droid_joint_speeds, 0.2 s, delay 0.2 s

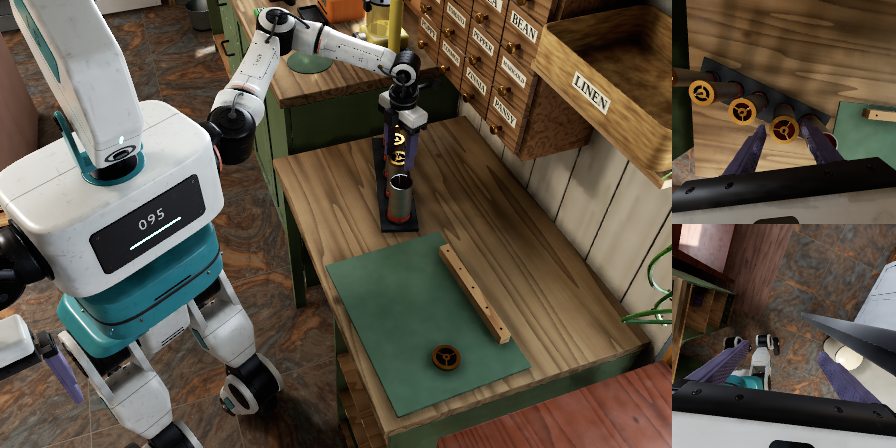R joints -2 123 34 117 -45 99 -125, 300 -310 396, -1 0 -100, -22 -97 0, 128. L joints 71 126 -87 96 -81 77 -131, 133 671 145, -1 0 -100, 98 -18 -1, 67. Torso joints 313. Base. Camera 852 -265 1128, -49 48 -72, 71 70 -2

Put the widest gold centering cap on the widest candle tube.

[0.00, -0.01, 0.00, 0.00, -0.01, 0.00, 0.00, 0.00, -0.06, 0.05, 0.23, 0.02, 0.06, 0.18, 0.00, 0.43, 0.000, 0.000, 0.000, 0.00]
